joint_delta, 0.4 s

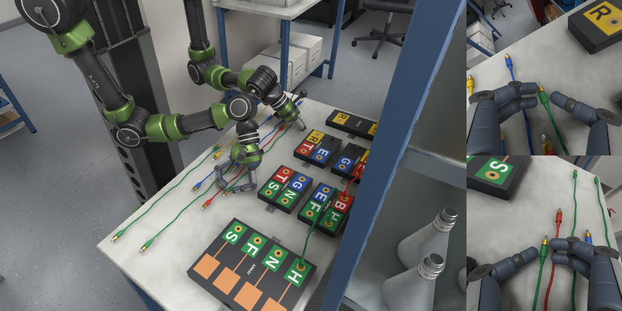R joints -32 6 102 141 91 -11, 477 -146 10, -8 -73 -68, -91 -22 34, 16, tips 0 -17 130, 12 16 130, -12 16 130. L joints -15 -6 116 157 78 -35, 481 258 9, 7 68 -73, 84 -43 -32, 16, tips 0 17 129, 12 -16 131, -12 -16 130. Torso joints 626. Base. Camera 878 -567 689, -48 55 -69, 79 61 -7

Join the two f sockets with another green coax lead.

R501499489501490507500t500500500i500500500m500500500 L501498489501488504501t500500500i500500500m500500500 B500500500
